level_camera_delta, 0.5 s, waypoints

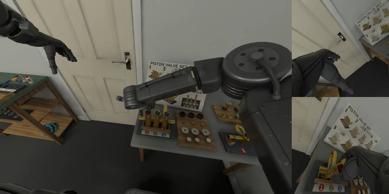R -3 415 342, 0 100 0, 50 0 87, 34, tips 13 7 105, 13 71 106, 5 37 62, -8 34 55, -18 33 50. L -302 174 362, 0 100 0, -15 0 -99, 81, tips 13 10 103, 18 -89 104, 3 -90 105, -11 -90 102, -24 -88 86. Base. Camera 559, 0 68 73, 100 0 0

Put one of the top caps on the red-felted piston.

R549471491500462500502t499499500i499501500m500500500r500500501l500500501 L500499499 B500500500
